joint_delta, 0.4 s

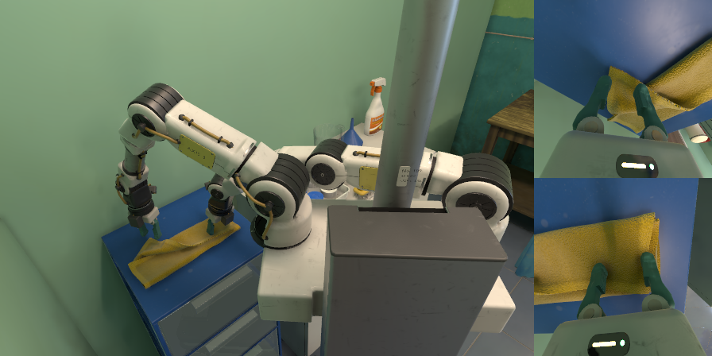R joints -69 85 4 36 -13 43 27, 285 397 24, 19 24 -95, 77 -63 0, 48. L joints 76 54 11 93 -16 34 -70, 225 588 44, 0 0 -100, -24 -97 0, 32. Torso joints 779. Camera -457 126 748, 80 12 -59, 10 -99 -6

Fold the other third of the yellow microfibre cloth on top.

R500503500497500501500500 L503536503481486487469500
